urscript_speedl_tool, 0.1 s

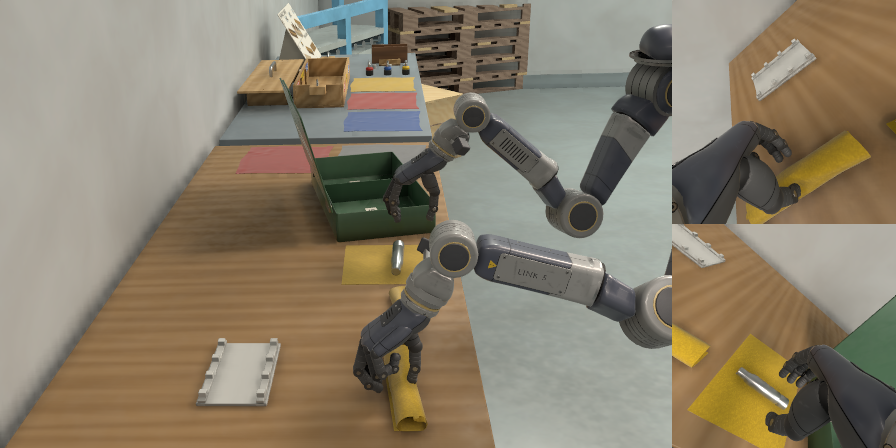R 137 590 1460, 1 100 0, -100 1 6, 50, tips 15 14 124, 21 79 126, 4 79 125, -12 80 122, -28 81 109. L 63 670 995, 14 99 0, 99 -14 2, 37, tips 15 -20 124, 24 -72 126, 6 -72 125, -10 -40 66, -22 -39 60. Base. Camera 1542, -1 38 92, 100 4 0

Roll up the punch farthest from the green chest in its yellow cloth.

speedl(in_tool([0.000, 0.000, 0.000, 0.00, 0.00, 0.00]), a=5) # right
rq_move(122) # right
set_thumb([0.000, 0.000, 0.000]) # right
set_index([0.000, 0.000, 0.000]) # right
set_middle([0.000, 0.000, 0.000]) # right
set_ring([0.000, 0.000, 0.000]) # right
set_little([0.000, 0.000, 0.000]) # right
speedl(in_tool([-0.005, -0.035, -0.011, 0.00, 0.00, 0.00]), a=5) # left
rq_move(161) # left
set_thumb([0.000, 0.000, 0.000]) # left
set_index([0.000, 0.000, 0.000]) # left
set_middle([0.000, 0.000, 0.000]) # left
set_ring([0.000, 0.000, 0.000]) # left
set_little([0.000, 0.000, 0.000]) # left
set_base([0.000, 0.000, 0.00])
